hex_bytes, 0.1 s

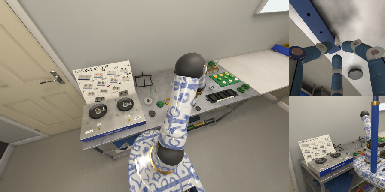R 339 669 435, 0 100 0, 71 0 71, 18, tips 0 -17 146, 15 9 147, -15 9 147. Base. Camera 1595, 0 77 64, 100 0 0

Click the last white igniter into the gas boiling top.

80080A83980180080EDEA800800800800800800800800800800800800
